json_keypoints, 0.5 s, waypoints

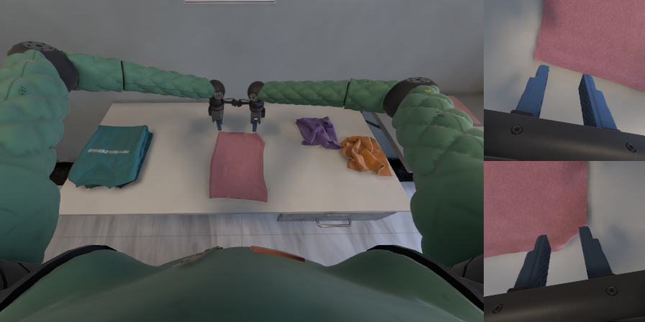R 803 -67 902, -1 0 -100, 100 -4 -1, 34. L 812 116 903, -1 0 -100, -100 3 1, 35. Base. Head 0 56. Camera 139 0 1579, 55 0 -84, 0 -100 0
{"right": {"points": [803.4, -67.7, 1022.1, 776.0, -66.3, 902.2, 829.5, -68.4, 901.9]}, "left": {"points": [813.2, 116.5, 1022.7, 784.6, 117.0, 902.9, 839.9, 115.1, 902.5]}, "base": [0.0, 0.0, 0.000], "head": [-0.001, 0.978]}

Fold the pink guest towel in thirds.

{"right": {"points": [814.8, -54.4, 955.0, 788.9, -52.2, 835.0, 841.1, -56.3, 835.1]}, "left": {"points": [829.3, 111.5, 954.5, 803.3, 113.9, 834.5, 855.5, 110.0, 834.6]}}
